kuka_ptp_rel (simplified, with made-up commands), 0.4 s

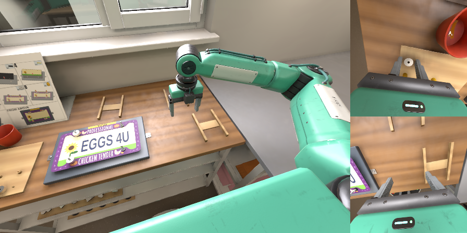R joints 83 43 -76 118 89 -100 74, 500 -167 117, 0 -1 -100, 0 -100 1, 92. L joints 77 77 -82 78 88 -84 1, 554 647 25, 1 0 -100, 0 -100 0, 36. Torso joints 514. Base. Head -16 48. Camera 130 -20 523, 64 -19 -75, -28 -96 0

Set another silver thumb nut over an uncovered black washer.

R: PTP_REL {A1 0.10, A2 -0.07, A3 0.04, A4 -0.07, A5 0.11, A6 -0.10, A7 0.01}
L: PTP_REL {A1 3.02, A2 0.02, A3 -4.48, A4 -0.11, A5 1.02, A6 1.35, A7 -0.03}
SET_torso({t1 -1.1})
